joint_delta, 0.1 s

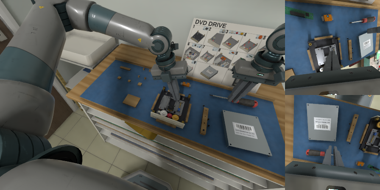R joints 111 38 -112 108 -77 77 62, 576 -196 95, 0 0 -100, -6 100 0, 9. L joints 103 34 -105 120 -81 55 82, 508 26 76, 0 -40 -92, -1 -92 40, 2. Torso joints 590. Camera 126 29 510, 59 25 -77, 39 -92 0

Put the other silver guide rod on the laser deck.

R500500500500500500500501 L473491489508459474523499
